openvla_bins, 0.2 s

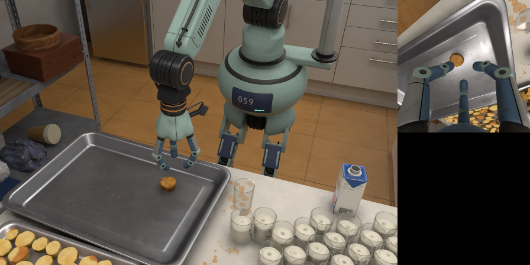R -58 70 972, -1 82 58, 17 57 -80, 41, tips 0 -29 147, 25 14 147, -24 14 147. Camera 720, 1 -82 -58

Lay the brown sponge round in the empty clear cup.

121 131 135 128 128 128 125 128 126 127 129 129 127 127 129 127
